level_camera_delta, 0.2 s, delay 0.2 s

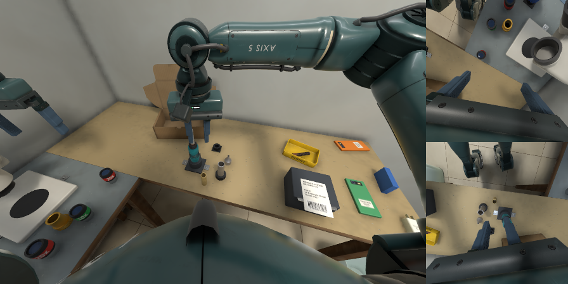R -38 262 273, -1 100 0, -100 -1 -9, 30. L -449 238 277, 0 100 0, -100 0 -5, 110. Base. Head -3 46. Camera 481, 0 72 70, 100 0 0

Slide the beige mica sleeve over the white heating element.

R507570485500467500500 L500500500 B500500500
